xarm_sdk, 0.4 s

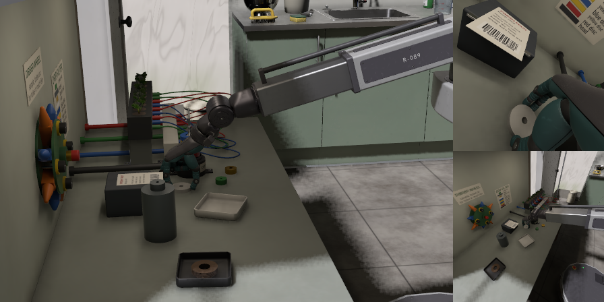R 830 -59 815, 0 0 -100, 96 -27 0, 49, tips 15 13 122, 24 77 123, 6 77 123, -9 31 78, -18 32 70. Camera 906 1580 1486, -12 -94 -33, -99 13 -2
arm.set_servo_cartesian([830.2, -58.6, 815.2, -179.9, -0.3, 74.1])
arm.set_gripper_position(448)
arm.move_thumb(15.2, 12.8, 122.5)
arm.move_index(23.8, 76.5, 123.2)
arm.move_middle(6.1, 77.1, 123.0)
arm.move_ring(-8.7, 31.2, 77.9)
arm.move_little(-18.1, 32.0, 69.9)

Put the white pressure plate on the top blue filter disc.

arm.set_servo_cartesian([829.5, -58.4, 825.9, -180.0, -0.2, 74.1])
arm.set_gripper_position(278)
arm.move_thumb(16.3, 30.5, 118.8)
arm.move_index(22.5, 66.7, 121.9)
arm.move_middle(6.1, 65.5, 120.6)
arm.move_ring(-8.6, 29.9, 72.6)
arm.move_little(-15.9, 31.3, 64.7)
